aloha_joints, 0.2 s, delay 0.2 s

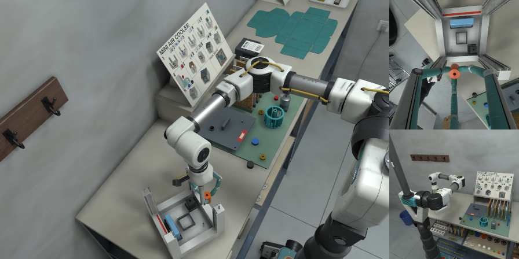R joints 85 10 -90 86 -91 92 -39, 440 105 201, -7 -4 -100, 43 -90 0, 22, tips 0 -16 199, 15 9 199, -16 9 199. Torso joints 494. Base. Camera 160 542 1217, 36 -52 -78, -87 -49 -7
[1.489, 0.171, -1.578, 1.499, -1.596, 1.598, -0.686, 0.12, 0.000, -0.016, 0.199, 0.015, 0.009, 0.199, -0.016, 0.009, 0.199, 0.494, 0.000, 0.000, 0.000]

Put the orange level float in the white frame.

[1.396, 0.068, -1.640, 1.367, -1.679, 1.502, -0.717, 0.04, 0.000, -0.007, 0.196, 0.002, 0.001, 0.194, -0.002, 0.002, 0.194, 0.494, 0.000, 0.000, 0.000]
